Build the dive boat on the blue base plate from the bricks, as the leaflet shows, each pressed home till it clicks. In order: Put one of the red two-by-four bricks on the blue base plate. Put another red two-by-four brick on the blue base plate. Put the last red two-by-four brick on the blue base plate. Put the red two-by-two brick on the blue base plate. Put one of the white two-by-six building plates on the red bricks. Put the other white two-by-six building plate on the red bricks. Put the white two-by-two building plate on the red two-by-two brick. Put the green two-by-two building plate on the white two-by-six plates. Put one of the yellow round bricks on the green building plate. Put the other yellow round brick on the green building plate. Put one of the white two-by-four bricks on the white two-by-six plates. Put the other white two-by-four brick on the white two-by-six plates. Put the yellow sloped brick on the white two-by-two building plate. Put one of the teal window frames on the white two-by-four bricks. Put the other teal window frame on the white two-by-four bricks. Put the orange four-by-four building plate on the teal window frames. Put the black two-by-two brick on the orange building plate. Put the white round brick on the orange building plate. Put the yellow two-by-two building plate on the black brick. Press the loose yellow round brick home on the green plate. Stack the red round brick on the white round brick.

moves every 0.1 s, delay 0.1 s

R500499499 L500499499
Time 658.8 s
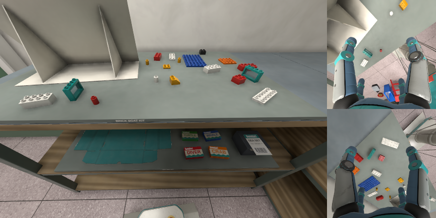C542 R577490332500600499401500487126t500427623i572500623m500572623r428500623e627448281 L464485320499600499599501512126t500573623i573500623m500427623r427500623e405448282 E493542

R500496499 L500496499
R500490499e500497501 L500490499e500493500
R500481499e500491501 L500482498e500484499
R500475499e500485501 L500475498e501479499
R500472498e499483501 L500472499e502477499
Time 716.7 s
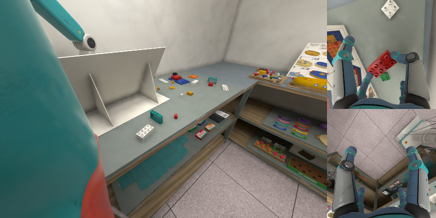C534 R631493216500600500438500579126t500427623i572500623m500572623r428500623e614458148 L410561382495599484405500530056t500534622i576500621m500464622r420500620e407458339 E552534

B544501496
B553501494
B559501491
B562500490
B560500490
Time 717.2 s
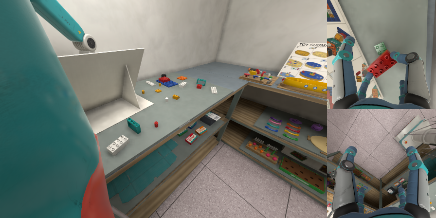C534 R631493216499600500438500578126t500427623i572500623m500572623r428500623e615458149 L409562382494598483405500530056t500534622i576500622m500464622r422500621e409458341 E552534

B556500491
B548499493
B537499495
B523499501
B511498506
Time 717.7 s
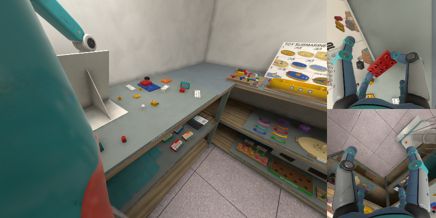C535 R631494216499600499438500578126t500427623i572500623m500572623r428500623e613458148 L409561382494598483405500530056t500534622i576500622m500464622r422500621e405458338 E552534

B511498507
B521499507
B534499511
B545500516
B553501521
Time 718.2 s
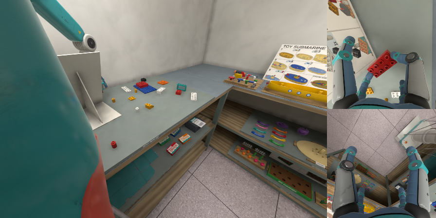C534 R631493216500600500438500579126t500427623i572500623m500572623r428500623e614458148 L410561382495599484405500530056t500534622i576500622m500464622r422500621e407458339 E552534

L497499499 B559502524
R498498499 B561503523
B559503520
B553504516
R498498498 L500498499 B544504512
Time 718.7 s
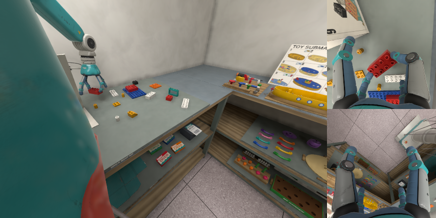C535 R631494216499600500438500579126t500427623i572500623m500572623r428500623e615458150 L409562382494598483405500530056t500534622i576500622m500464622r422500621e406458339 E552534

B533505504
B519505495
hold
hold
hold
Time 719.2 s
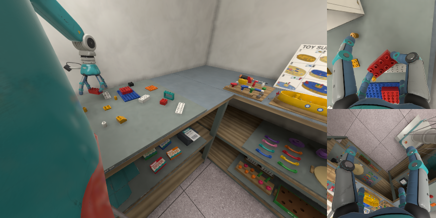C535 R631493216499600500438500579126t500427623i572500623m500572623r428500623e613458147 L409561382494598483405500530056t500534622i576500622m500464622r422500621e406458338 E552534

hold
hold
hold
hold
hold
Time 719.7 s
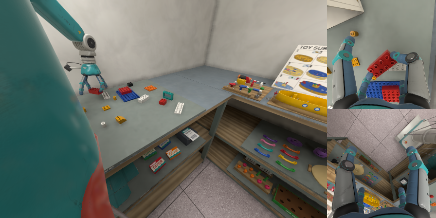C534 R631494216499600500438500579126t500427623i572500623m500572623r428500623e613458147 L409561382494598483405500530056t500534622i576500622m500464622r422500621e406458338 E552534

hold
hold
L504496501500506500500 B500500500
L508493503500513500500
L515494505500521500500
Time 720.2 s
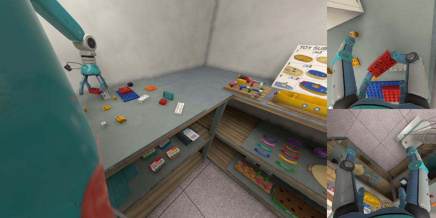C534 R631493216499600500438500579126t500427623i572500623m500572623r428500623e613458148 L411561383494598484407500536056t500534622i576500622m500464622r422500621e406458339 E552534

L520497507500527500500
L521498507500531500500
L519498507500532501500
L518499506500531501500
L518499506500531500500
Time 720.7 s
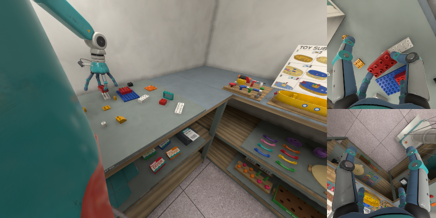C534 R631493216499600500438500579126t500427623i572500623m500572623r428500623e613458148 L420559386486598489437500578056t500534622i576500622m500464622r422500621e409459341 E552534

L517499506500531500500
L516499506500531500500
L516499505500531500500
L516499505500532500500
L516499505500532501500
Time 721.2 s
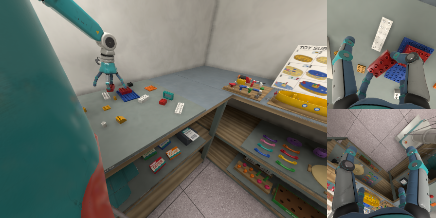C534 R631493216499600500438500579126t500427623i572500623m500572623r428500623e613458148 L429560390483599497484500599056t500534622i576500622m500464622r422500621e410461342 E552534

L516499505500531501500
L517498506500531500500
L518498507500531500500
L518499507500531500500
L519500507500531500500
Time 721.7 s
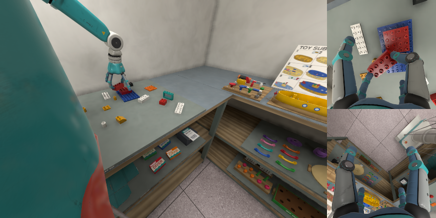C534 R631493216499600500438500579126t500427623i572500623m500572623r428500623e613458148 L438559393484598507542500591056t500534622i576500622m500464622r422500621e412462343 E552534

L519501507500530500500
L518504506500526500500
L511508504500516500500e509505505
L504509501500507500500e507504504
L501505500
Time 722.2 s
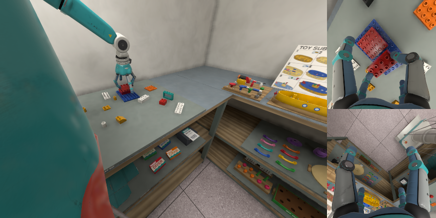C534 R631493216499600500438500579126t500427623i572500623m500572623r428500623e613458148 L447562397489599514579500561056t500534622i576500622m500464622r422500621e415465345 E552534

hold
hold
hold
L499502500
L499506501500500499500
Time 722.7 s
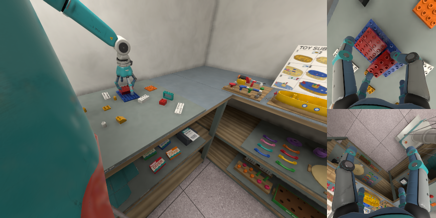C534 R631494216499600500438500579126t500427623i572500623m500572623r428500623e613458148 L447564397490599514580500560056t500534622i576500622m500464622r422500621e416466345 E552534

L499511501499501498500
L500514500499501498500
L499512500499501499500
L499508500
hold
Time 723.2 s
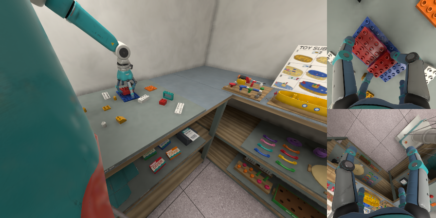C534 R631494216499600500438500579126t500427623i572500623m500572623r428500623e613458148 L447570397492599512581499559056t500534622i576500622m500464622r422500621e418470346 E552534

L500500499
hold
hold
L499499500
L499500501
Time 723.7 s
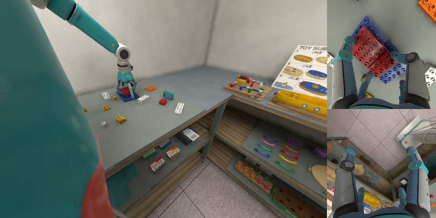C534 R631494216499600500438500579126t500427623i572500623m500572623r428500623e613458148 L447571397492599512581499559056t500534622i576500622m500464622r422500621e418470347 E552534

L499501500
L499501500
L499501500
hold
hold
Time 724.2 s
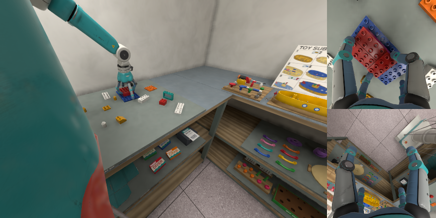C534 R631494216499600500438500579126t500427623i572500623m500572623r428500623e613458148 L447572398492599512581499559056t500534622i576500622m500464622r422500621e418471347 E552534

L500502499t500471487m500541480
Lt500473489m500538483
L499503499t500475490m500536484
Lt500476491m500535486
L499501499t500477492m500534487
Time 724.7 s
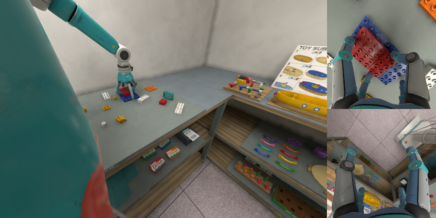C534 R631494216499600500438500579126t500427623i572500623m500572623r428500623e613458148 L447572398492599513581499559057t500534622i576500622m500464622r422500621e418471347 E552534

L499499500t500483495m500526492
Lt500494498m500509498
Lt500501500m500499500
Lt500502500m500498500
Lt500502500m500498500
hold
L500498499t500501500i501500499m500499500r499500499
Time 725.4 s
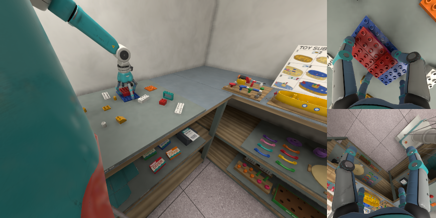C534 R631494216499600500438500579126t500427623i572500623m500572623r428500623e613458148 L447572398492599512581499559063t500538623i576500622m500461623r422500621e418471347 E552534

L500493498t500501500
L499488498501500501500
Li502500499r498500499
L499496499t500501500i510500495r491500495
Li511500494r487500492
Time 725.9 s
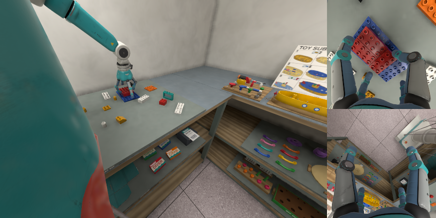C534 R631494216499600500438500579126t500427623i572500623m500572623r428500623e613458148 L447569397491599513581499559064t500539623i577500620m500461623r421500620e417469346 E552534

Lt500496500i518500489m500504500r484500489
hold
Lm500505500
Lt500496500m500504500
Lt500496500m500504500
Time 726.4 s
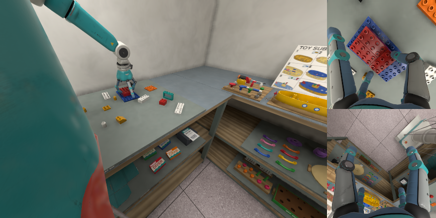C534 R631494216499600500438500579126t500427623i572500623m500572623r428500623e613458148 L447569397491599513581499559057t500535623i595500610m500465623r404500609e417469346 E552534

Lt500496500m500504500
Lt500496499i501500499m500507499
Lt500499500m500502500
Lt500494499m500509498r501500501
Lt500501501m500499501r500500499
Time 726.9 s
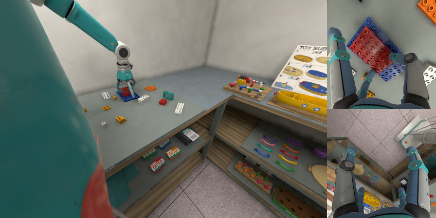C534 R631494216499600500438500579126t500427623i572500623m500572623r428500623e613458148 L447569397491599513581499559044t500529622i594500610m500471622r404500609e417469346 E552534

Lt500501501i502500498
L500501500t500503501
L500504500r497500497
L499507499i503500497r497500497
L498509499m500498501
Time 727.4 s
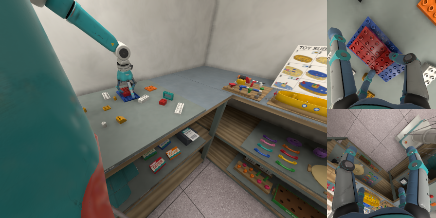C534 R631494216499600500438500579126t500427623i572500623m500572623r428500623e613458148 L447570397491599513581499559046t500530623i594500610m500470622r406500611e417470347 E552534

L498511499
L497513499
L497514499
L497515499t500498500i501500499m500503500r497500498
L497515499t500491498i499500500m500511498r499500499
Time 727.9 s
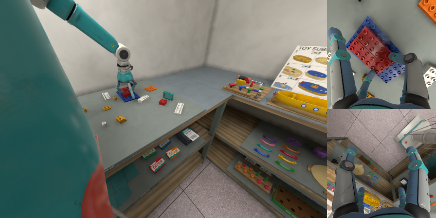C534 R631494216499600500438500579126t500427623i572500623m500572623r428500623e613458148 L447570398491599514581499559047t500531623i594500610m500470621r407500611e418471347 E552534

Lt500485495i497500502m500520494r502500502
Lt500479492i496500503m500526491r505500504
Li496500503r505500504
Li497500502r505500504
Lt500479491m500525491r505500504
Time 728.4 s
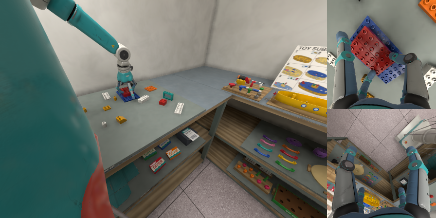C534 R631494216499600500438500579126t500427623i572500623m500572623r428500623e613458148 L447571398491599514581499559045t500531623i585500617m500472620r411500614e418471347 E552534

L497511499r505500504
L498507499i501500499r503500502
L499503499
L499500499
L499498500t500481493i502500499m500523492
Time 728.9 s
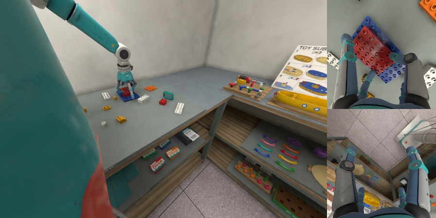C534 R631494216499600500438500579126t500427623i572500623m500572623r428500623e613458148 L447570397491599513581500559045t500531623i581500620m500472621r415500617e418470346 E552534

L499498500t500490497i509500494m500511498r495500496
Lt500501500i514500490m500498501r493500495
Lt500505501i510500492m500493502r492500494
Lt500506501m500492502r492500494
Li503500497m500491502
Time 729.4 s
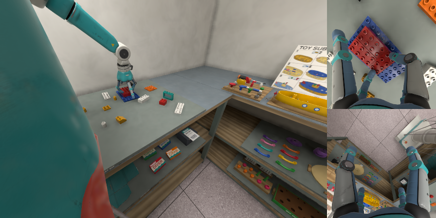C534 R631493216499600500438500579126t500427623i572500623m500572623r428500623e613458148 L447570397491599513581499559048t500532623i591500613m500471622r408500612e417470346 E552534

Lt500501500m500492502
Lm500492501
L500497499m500498500r498500498
L500490499m500502500
L500481500t500491500i506500495m500510500
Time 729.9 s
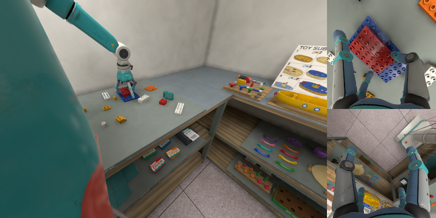C534 R631493216499600500438500579126t500427623i572500623m500572623r428500623e613458148 L447569397491599513581500559059t500535623i590500614m500462624r406500610e417470346 E552534

L501472499500499500500t500488500m500513500
L508472496500498500500t500493500m500508500
L520481491499496499500t500493498m500511497r499500499
L534492485498493499500t500498500i502500498m500504500r498500498
L546500480498489498500t500494498i501500499m500509497
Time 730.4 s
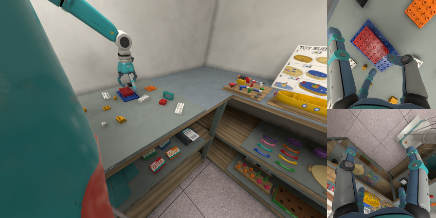C534 R631493216499600500438500579126t500427623i572500623m500572623r428500623e613458148 L453559395491599512578499562034t500524623i595500610m500476623r406500611e415464345 E552534

L554503477498486498500t500487495i498500502m500517492r501500500
L556504475498485498500t500501500i502500498m500499500r497500497
L555504474498484497500r498500498
L555504475498485497500r498500498e533513510
L552504477498487497500r498500498
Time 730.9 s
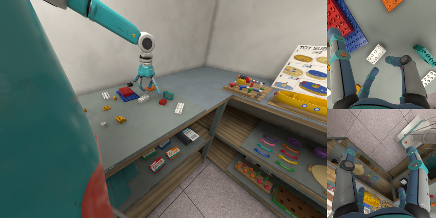C534 R631493216499600500438500578126t500427623i572500623m500572623r428500623e613458148 L484561380493600506558500582030t500522622i595500610m500479622r408500613e431472351 E552534

L546503479499489498500r498500498
L534502484499492499500
L522500490500495499500
L512499494r496500497
hold
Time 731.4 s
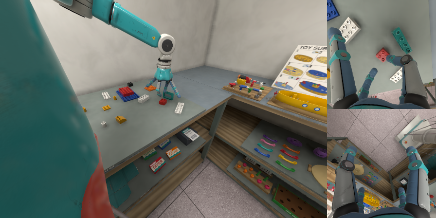C534 R631493216499600500438500579126t500427623i572500623m500572623r428500623e613458148 L500562373494600504547499588032t500523623i595500610m500477623r410500614e441476353 E552534

L500499499
Lr497500497
Lr497500497
Lr497500497
Lr498500498
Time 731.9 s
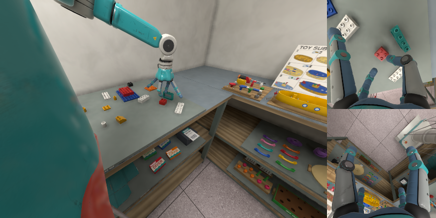C534 R631493216499600500438500579126t500427623i572500623m500572623r428500623e613458148 L501562373494600504547499588032t500523623i595500610m500477623r407500612e442476353 E552534

hold
L498499500
Lr498500498
Lr498500498
Lr498500498
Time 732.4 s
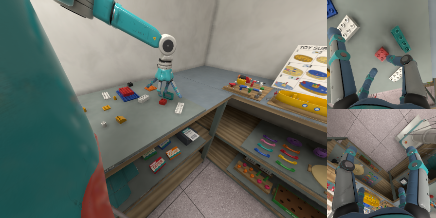C534 R631493216499600500438500579126t500427623i572500623m500572623r428500623e613458148 L501562373494600504547499588032t500523623i595500610m500477623r409500613e441476353 E552534

hold
L499502500
L498507501499499500500
L497515502
L498520501500499500500
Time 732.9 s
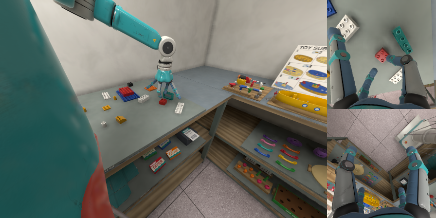C534 R631493216499600500438500579126t500427623i572500623m500572623r428500623e613458148 L500566374494600503546500589032t500523623i595500610m500477623r410500614e442478353 E552534

L499518500
L500512499500499500500
hold
L499500500
hold
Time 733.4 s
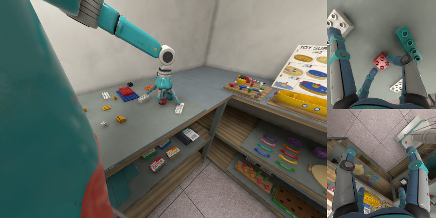C534 R631493216499600500438500579126t500427623i572500623m500572623r428500623e613458148 L500572374494600503545500589032t500523623i595500610m500477623r410500614e444482352 E552534

hold
Lt500497501i501500499m500503501r494500495
Lt500492501m500508501
Lt500497499m500505498r495500496
Lt500495497i498500501m500508496r501500500
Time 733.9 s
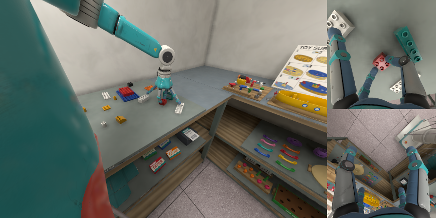C534 R631493216499600500438500579126t500427623i572500623m500572623r428500623e613458148 L500572374494600503545500589024t500519624i594500610m500481624r405500610e444482352 E552534

Li497500503r504500503
Lt500493498i496500503m500508497r505500504
Lt500494499i497500503m500508498r505500504
Lt500496499i497500502m500506498r505500504
L500499499t500496499i497500502m500507498r506500504
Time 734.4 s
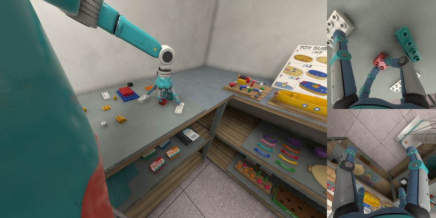C534 R631493216499600500438500579126t500427623i572500623m500572623r428500623e613458148 L500571374494600503545500589019t500516622i589500615m500484622r412500615e443481352 E552534

L500494499t500495498m500508497
L499488499r504500502
L495480502500502499500i501500499m500508496r504500503
L489476504500504500500r505500503
L476476507500507500500
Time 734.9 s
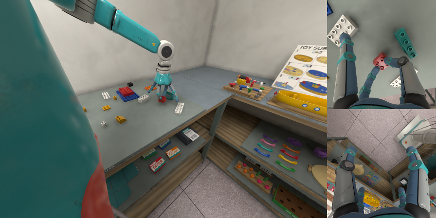C534 R631493216499600500438500579126t500427623i572500623m500572623r428500623e613458148 L499566374494600503547500588018t500516622i583500619m500484622r417500618e441479353 E552534

L464480510500510500500i502500498r501500500
L453487514500512500500r501500500
L448492516500514500500
L446496517500515500500r503500501
L446497517500515500500
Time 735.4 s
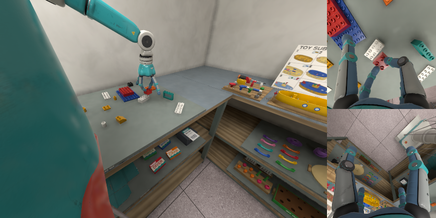C534 R631493216499600500438500579126t500427623i572500623m500572623r428500623e613458148 L474559382495600504566500575018t500516622i580500620m500484622r421500620e423468348 E552534

L447498517501514501500r503500501
L451499516501512501500
L462502512500509500500
L473504508500505500500
L486507504
